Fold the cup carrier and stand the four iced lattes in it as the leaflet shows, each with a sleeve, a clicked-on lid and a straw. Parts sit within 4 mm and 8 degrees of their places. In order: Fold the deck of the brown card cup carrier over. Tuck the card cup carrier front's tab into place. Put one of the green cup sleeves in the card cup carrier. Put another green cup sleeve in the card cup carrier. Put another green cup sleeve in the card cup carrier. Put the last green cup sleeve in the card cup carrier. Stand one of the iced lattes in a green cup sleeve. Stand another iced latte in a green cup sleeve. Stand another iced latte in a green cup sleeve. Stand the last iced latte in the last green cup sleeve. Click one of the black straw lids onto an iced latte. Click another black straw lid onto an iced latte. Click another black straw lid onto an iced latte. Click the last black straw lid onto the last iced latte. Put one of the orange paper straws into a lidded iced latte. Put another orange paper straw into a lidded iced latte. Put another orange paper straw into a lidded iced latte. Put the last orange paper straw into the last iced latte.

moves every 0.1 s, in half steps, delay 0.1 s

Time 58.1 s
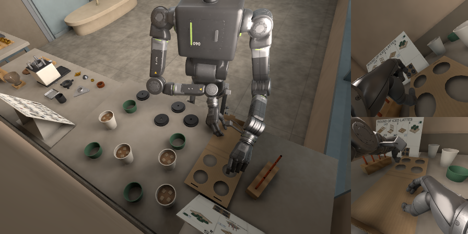C551 R547707389548578460447489416035t518524624i524574625m507574625r490541564l479539558e460669446 L542694328469582453545557569030t516484608i516422608m506456574r490460566l479461559e601678436

L467482452536500476500e460472400
L462476449536500476500e463458389
L462474447534500476500e465446387
L464474449532500479500e465436389
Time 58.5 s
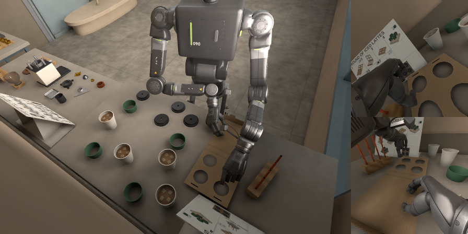C551 R547707389549578460447489416035t518524624i524574625m507574625r490541564l479539558e460669446 L536692320482595474552532579035t515488611i515418611m506456574r490460566l479461559e592673418

L467476452530500479500e462432400
L470478457527500482500e465432414
L477482470520500487500e472442437
R498514502 L487488480512500491500e485458460
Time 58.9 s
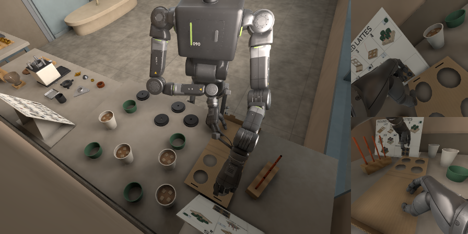C551 R547707389549578460447490416035t518523624i524574625m507573625r490541564l479539558e460669446 L530687311496600494555507583035t515488611i515418611m506456574r490460566l479461559e585660398

L494494491e494478481
L498498498502500500500
hold
L500498502
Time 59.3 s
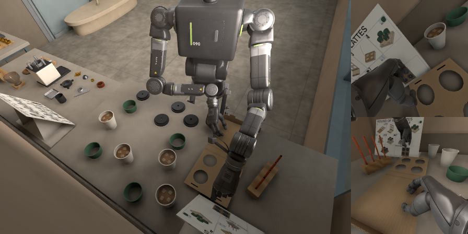C551 R547707389549578460447490416036t518523624i524574625m507573624r490541564l479539558e460669446 L528686309500600500555500584035t515488611i515418611m506456574r490460566l479461559e583654392

L500498500
hold
Lt500499498i500502498
L509508512t501495496i501505496
L519522529t501495496i501505497
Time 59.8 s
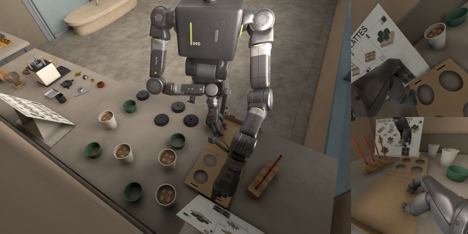C551 R547707389549578460447490416036t518523624i524574625m507573624r490541564l479539558e460669446 L528686309500600500555500584034t515487610i515420610m506456574r490460566l479461559e583654393

L535540548t501495497i501505498
L544552560500498500500i500502499
L549562563t500499500
L542566558t500498500i500502500
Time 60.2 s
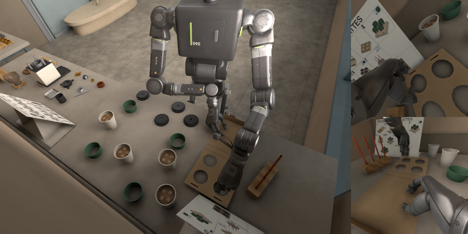C551 R547707389549578460447490416036t518523624i524574625m507573625r490541564l479539558e460669446 L535694318500600500554500584025t516481606i516425607m506456574r490460566l479461559e589661400

L529562539t501495499i501506499m500500497r500499498l500499498
L514554519t500501500i500500501m500500499r500500499l500500499
L503536505500500498500t500501500i500499500m500500501r500500501l500500501
L498518500m500500502
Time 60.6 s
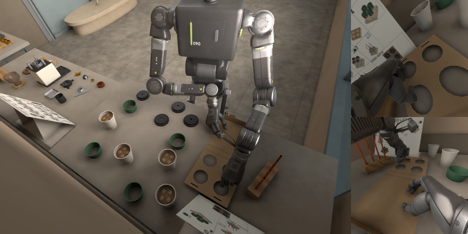C551 R547707389548578460447490416035t518523624i524574625m507573625r490541564l479539558e460669446 L541706325500600500554500584022t516480606i517428607m506456573r490460565l479461558e596667409

Li500499500m500500501r500500501l500500501
L500500500
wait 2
L500504500
L498512500502500502500
L498518500
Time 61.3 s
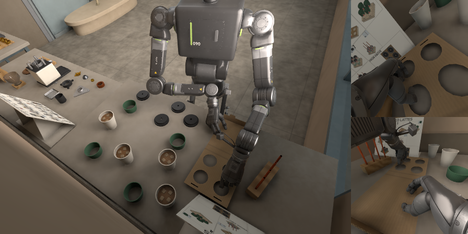C551 R547707389548578460447490416035t518523624i524574625m507573625r490541564l479539558e460669446 L540707325501600500554500584024t516481606i517426608m506456574r490460566l478461560e596668410

L498518500
L500510500
hold
hold
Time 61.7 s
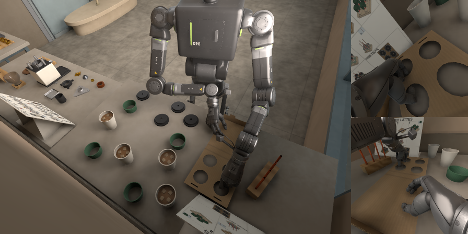C551 R547707389548578460447490416035t518523624i524574625m507573625r490541564l479539558e460669446 L540711325500600501554499584024t516481606i517426608m506456574r490460566l478461560e595668410

Lt501496500i501505500
hold
Li500505500
Lt500498500i500505500
Lt500497500i500505500
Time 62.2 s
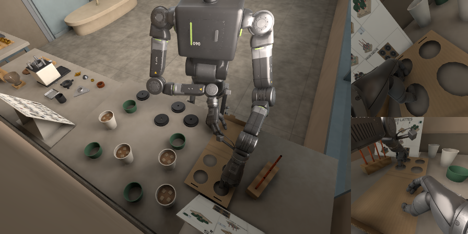C551 R547707389548578460447490416035t518523624i524574625m507573625r490541564l479539558e460669446 L540711325500600501554499584019t517477606i517431608m506456574r490460566l478461560e595668410

Li501505500
Lt500497500i500499500
Lt501497500
Lt501497500
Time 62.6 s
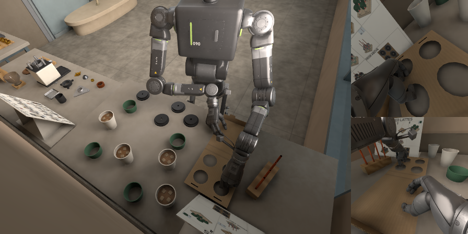C551 R547707389549578460447490416035t518523624i524574625m507573625r490541564l479539558e460669446 L540711325500600501554499584014t517474606i517433608m506456574r490460566l478461560e595668410

Lt501496500
Lt500498499i501505498m500500499r500500499
Lt500496498i501507497m500500497r500500497l501500497
hold
Lt501495498i501506498m500500497r500500497
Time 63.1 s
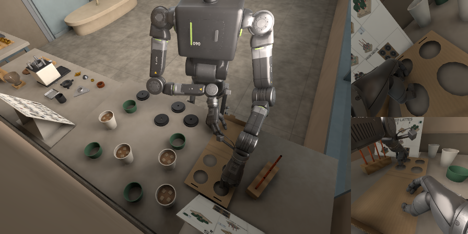C551 R547707389548578460447490416035t518523624i524574625m507573625r490541564l479539558e460669446 L540711325500600501554499584012t517472606i517433607m506456573r490460564l479461558e595668410

Lt501494498m500500497r500500497l501499497
Lm500500497
Lt501493497i501506499m500500497r500500497
L500500500498500500500i501507498m500500497r500500497l500500498
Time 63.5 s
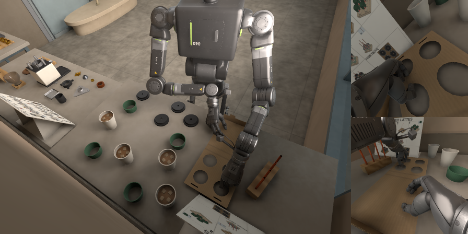C551 R547707389548578460447490416035t518523624i524574625m507573625r490541564l479539558e460669446 L540711325500600501554499584012t518472607i518434607m506456569r490460561l479460555e595668410

L500498502493500504500t501492496m500500497l500500498
L501494504486500509500m500500497r500499497l500500498
L501484506477500515500t501491496i501508498m500500497l500499498
L504474507469500519500t501490496i502509497
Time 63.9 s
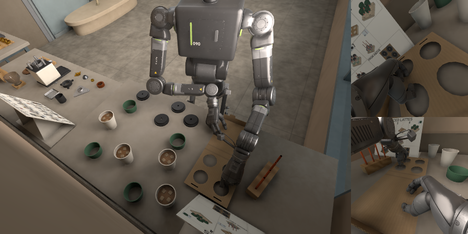C551 R547707389549578460447490416036t518523624i524574625m507573625r490541564l479539558e460669446 L540710325496600494554507584012t517472607i517434608m506456565r490460558l479460553e597669412

L505466511465500520500t501489495i502511495m500499498r499499499
L507462513466500522500t501491496i502509496l500499499
L507462515466500522500t501495497i501507497m500499500r499498500l500499500
L510464516466500522500t500497498i500505498m500500503r500499502l500500502
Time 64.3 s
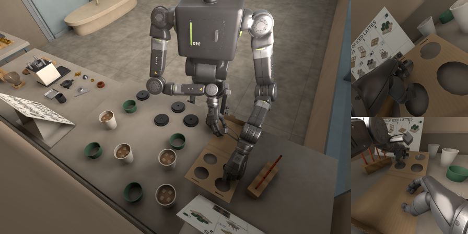C551 R547707389549578460447490416036t518523624i524574625m507573625r490541564l479539558e460669446 L541703326482594472551533579012t518471607i518433608m506455563r490459557l478459551e603673422

L511466520464500522500
L511466522464500522500m500501504r500501503l501501503
L513468524466500522500
L514470526466500522500
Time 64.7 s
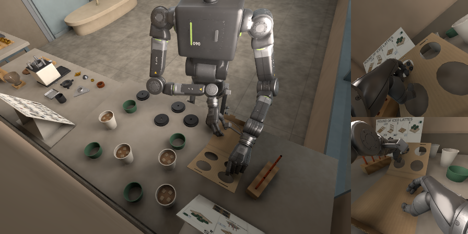C551 R547707389549578460447490416036t518523624i524574625m507573625r490541564l479539558e460669446 L542696328469582451544558568012t517472606i517433608m506456567r490458559l479459554e609675433

L516474527466500522500
L516476527466500522500i501505498m500500501r500500501l500501501
L516480527470500521500
L514484526473500518500
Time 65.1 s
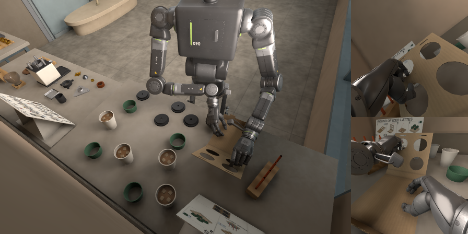C551 R547707389549578460447490416036t518523624i524574625m507573625r490541564l479539558e460669446 L545689332458563434534578553012t517471606i517432608m506456568r490459561l479460555e616674440

L510490518480500513500
L506496511487500507500
L500504502498500500500
L494510493509500494500
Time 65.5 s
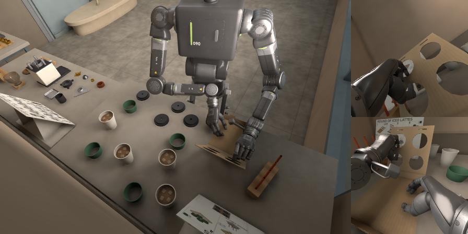C551 R547707389548578460447490416036t518523624i524574625m507573625r490541564l479539558e460669446 L547686335454551427527586542012t517471606i517432608m506456568r490459561l478460556e620672443

L489516486518500488500
L486520483525500484500
L485524479529500481500
L485528479533500481500
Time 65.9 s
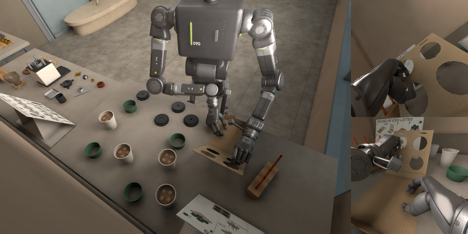C551 R547707389548578460447490416036t518523624i524574625m507573625r490541564l479539558e460669446 L545689333458562434534578552012t517471606i517432608m506456568r490459561l478460556e617673441

L485530479532500479500
L486528481532500479500
L486526483529500481500
L489524486525500484500
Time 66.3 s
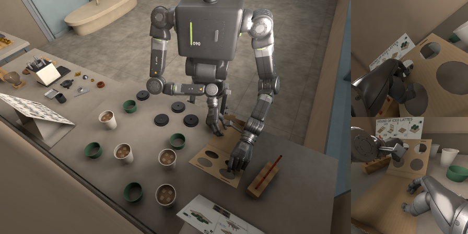C551 R547707389549578460447490416036t518523624i524574625m507573625r490541564l479539558e460669446 L543695329467579448543561566012t517471606i517432608m506456568r490459561l478460556e611675436

L492518490518500488500
L494512493512500491500t501498500i501504499
Lt500499500i500501500
Lt500501500i500499500
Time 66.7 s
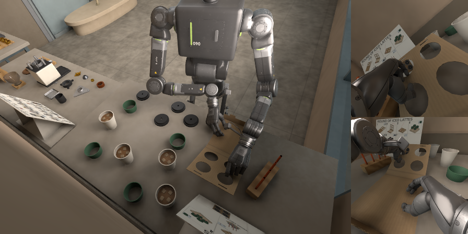C551 R547707389549578460447490416036t518523624i524574625m507573625r490541564l479539558e460669446 L542698327473586457547551572012t517471606i517432608m506456568r490459561l478460556e608675431

Li500498500
Lt500503500i500498500
Lt500503500i500497500
Lt499508500i499494499m500500502r500500502l500500502
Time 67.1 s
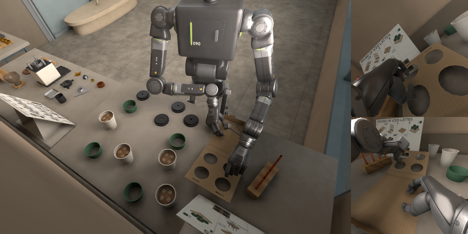C551 R547707389548578460447490416035t518523624i524574625m507573625r490541564l479539558e460669446 L542698328473586458547550573014t517473606i517430609m506456568r490459561l478460556e607675431

Lt498510501i499493499m500500504
Lm500500504r500500502
Lt500504501m500500503r500500502l501500502
L498498498t500502500i499498500m500500502r500500502
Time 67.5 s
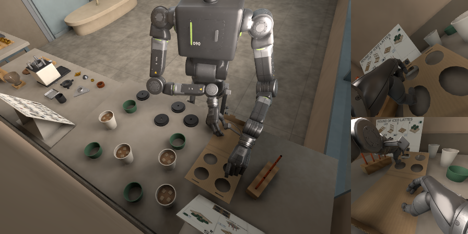C551 R547707389548578460447490416036t518523624i524574625m507573625r490541564l479539558e460669446 L542698328473586458547550573028t515483607i516423608m506456572r490459563l478461557e607675431

L494486493503500497500t500505504i499496504
L489472486509500494500m500500501r500501501l500500501
L480468474516500490500r500501501
L473472463524500487500i500499501
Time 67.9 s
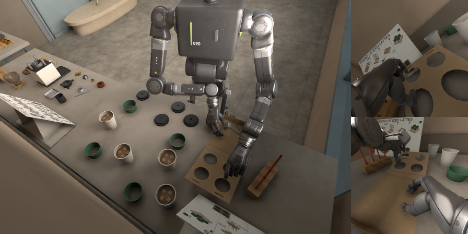C551 R547707389548578460447490416035t518523624i524574625m507573625r490541564l479539558e460669446 L541695326475589461548547574034t515487610i515419611m506456574r490459565l479461559e606674429

L468476456529500481500
L467476452531500481500
L467474452530500479500
L467476454531500481500
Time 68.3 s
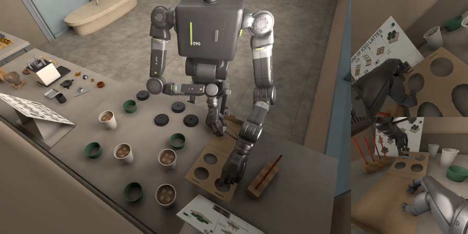C551 R547707389549578460447490416036t518523624i524574625m507573625r490541564l479539558e460669446 L535691318486597478552526581035t515488611i515419612m506456574r490460566l478461559e598670414

L468478458527500482500
L473480463523500485500
L480484474518500488500
L486488483512500491500
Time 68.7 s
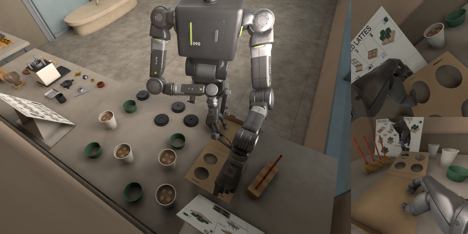C551 R547707389549578460447490416036t518523624i524574625m507573625r490541564l479539558e460669446 L530687311497600496554505584035t515488611i515419612m506456574r490460566l478461559e587659398

hold
L497498497
hold
L500498500
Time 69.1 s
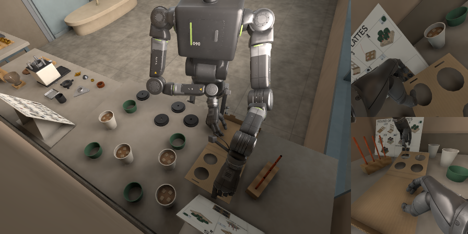C551 R547707389549578460447490416036t518523624i524574625m507573625r490541564l479539558e460669446 L529686310500600500554500584035t515488611i515419612m506456574r490460566l478461559e583655393

hold
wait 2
L499522494
L495546489
L493564487e497498497
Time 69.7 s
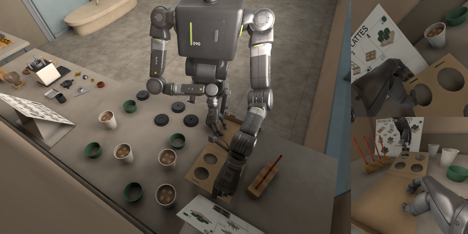C551 R547707389549578460447490416036t518523624i524574625m507573625r490541564l479539558e460669446 L529687309500600499554500584035t515488611i515419612m506456574r490460566l478461559e583655393

L494562489e499496494
L504552501e507506505
L512530516
L514496526
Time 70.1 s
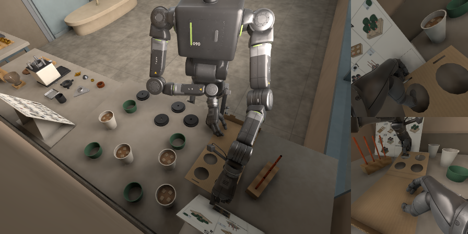C551 R547707389549578460447490416036t518523624i524574625m507573624r490541564l479539558e460669446 L528699307500600500554500584035t515488611i515419612m506456574r490460566l478461559e582655393

L510464528t500501502i500499502
L506440529
L505432534502500500500t500502504i500498504
L505426540i500498503
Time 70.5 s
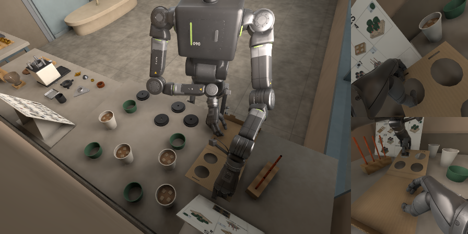C551 R547707389549578460447490416036t518523624i524574625m507573624r490541564l479539558e460669446 L531695312500600499554501584037t516489612i515418613m506456574r490460566l478461559e587658396

L504430546t500502502
L506434548
L507436550500502500500t499502503i500498504
L513440550498506502500t499501504i500497505
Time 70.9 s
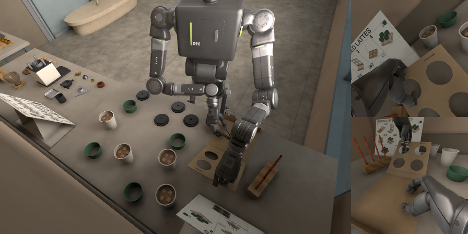C551 R547707389549578460447490416036t518523624i524574625m507573625r490541564l479539558e460669446 L531681321500600500554500584040t516491615i515415616m506456574r490460566l478461559e591659398

L517446549497512503500t499502503
L523450548495518505500t500503505i500497506
L529454547495524505500
L539458547495532505500i501499504
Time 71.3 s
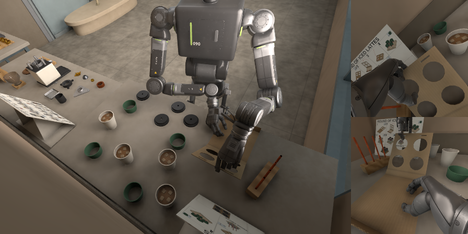C551 R547707389549578460447490416036t518523624i524574625m507573624r490541564l479539558e460669446 L535670330498600497560504580045t515493620i515410622m506456574r490460566l478461559e598660400

L543464548495536505500t500501502
L548470551495538507500t500501501i501504501
L550476552495540507500
L552482552495540507500i500505500
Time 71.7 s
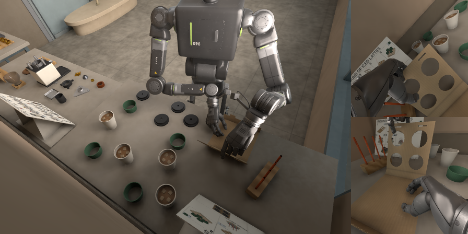C551 R547707389549578460447490416036t518523624i524574625m507573624r490541564l479539558e460669446 L543663340493600494576510565049t515496624i515407626m506456574r490460566l478461559e609660404

L551488554497540505500
L553496556500542502500i501505499
L554502558502540500500i501506499e550492532
L557510565503536497500t499500500e551496544
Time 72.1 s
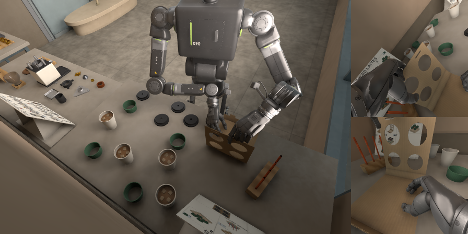C551 R547707389549578460447490416036t518523624i524574625m507573625r490541564l479539558e460669446 L552659350487599493590515541048t515496624i515408625m506457574r490460566l478461559e622658410

L559518575503528495500i500505500e554498558
L558528579505520493500i500504500m500499501e554500570
L554536576505512493500t501499499i500502500
L541540565t501495493i500499500m500500501
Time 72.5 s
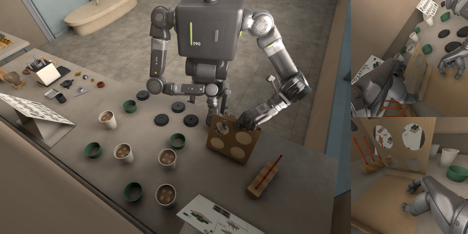C551 R547707389549578460447490416035t518523624i524574625m507573625r490541564l479539558e460669446 L564662365488599496597512523047t514496624i515412624m506457574r490460566l478461559e632658421

L530542551503500495500t502489485
L516542537t501490485
L508542527t501493495i500503500
L505542521t500498503i501511494m500500498r500500499l501500499
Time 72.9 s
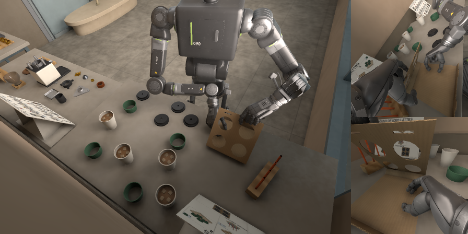C551 R547707389548578460447489416035t518523624i524574625m507574625r490541564l479539558e460669446 L571669376491600497597510521037t516486611i515411624m506457574r490460566l478461559e638659434

L505542521t499500505m500500497r500500497l501500497
L504540520i500506496m500500497
L502534518i500501499m500500497
L500522510r500499498
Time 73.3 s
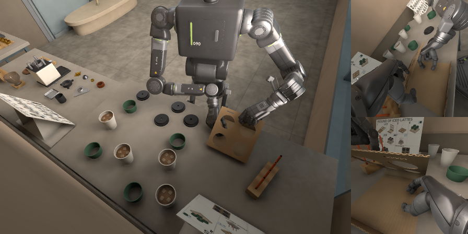C551 R547707389548578460447490416035t518523624i524574625m507573625r490541564l479539558e460669446 L572678380491600498597509521030t515484614i516421619m506457572r490460563l479461557e638660443

Lt500499500l500500499
Li500501500m500500499l500499499
Lt500497499i500503499m500500498r500500499l500499499
R498516500 Li500504499r500500499l500499499
Lt501497499i501504499m500499498r500499498l500500498
Lt501497499i501505499m500499498l500500498
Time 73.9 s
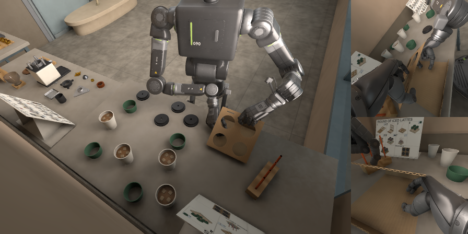C551 R547707390548578460447489416035t518524624i524574625m507574625r490541564l479539558e460669446 L572680382491600498597509521028t515482613i515422618m506456568r490459561l479460555e638661446

Lt500496499i501506499r500499498
Lm500500498
Lt500497499i501507498r500500498l500499499
Lt500497499i501507498m500500498l500499499
R496514501 Lt500497498i501507497r500499498l500499499
R493504504t497496500m499500501r500500501 Lt500497498i501507497m500500498l500500499
R485492507507502503500t497494500i500502500m499502501
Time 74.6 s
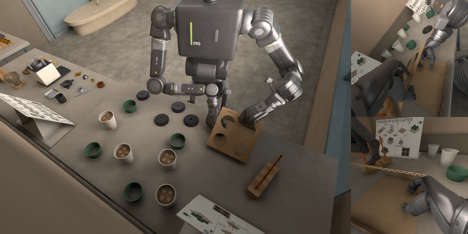C551 R547707390548578460447489416035t518524624i524574625m507574625r490541564l479539558e461669446 L572680382491600498597509521020t515476611i515426616m506456565r490458557l478459552e638661446

R467482519t497493500i500503500m499503500r500500502l500500501 Lt500498499i501505498m500499499l500500499
R449476530t498495500i500503500e452494515 L498500500t501496494i502505493r499500499
R437474540i500502500e437490522 Lt501497494i502504490
R434476543e434488525 Lt501496496i501505493m500500499
